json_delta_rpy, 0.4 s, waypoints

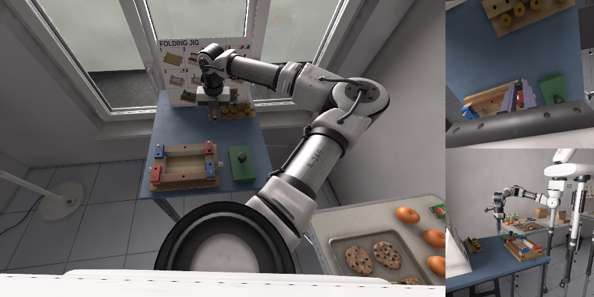R 730 43 143, 1 0 -100, -1 -100 0, 13. Base. Head 1 55. Camera 242 1 620, 58 1 -82, 2 -100 0

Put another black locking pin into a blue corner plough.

{"arm": {"position": {"x": -163.2, "y": 12.2, "z": -14.5}, "rotation": {"roll": 0.1, "pitch": 0.9, "yaw": 6.9}, "grip": 0.00}, "base": {"forward": 0.0, "left": 0.1, "turn_left": 0.0}}
